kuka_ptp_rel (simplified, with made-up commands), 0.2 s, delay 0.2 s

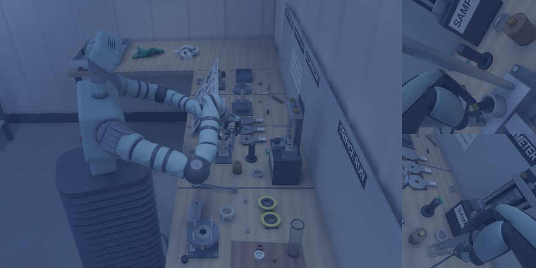R joints 64 54 -38 113 91 -109 85, 515 -165 262, 0 0 -100, 98 18 0, 17, tips 13 24 104, 20 53 105, 5 54 105. L joints 60 29 -58 91 54 -92 70, 553 51 84, 8 21 -97, -93 36 0, 4, tips 12 -26 104, 14 -49 106, 6 -37 59. Torso joints 285. Base. Camera 51 -1377 1148, 22 80 -56, 96 -29 -4

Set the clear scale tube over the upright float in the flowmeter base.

R: GRIP(1.9)
L: PTP_REL {A1 0.04, A2 0.01, A3 0.04, A4 0.12, A5 0.11, A6 -0.19, A7 0.09}
L: GRIP(0.0)
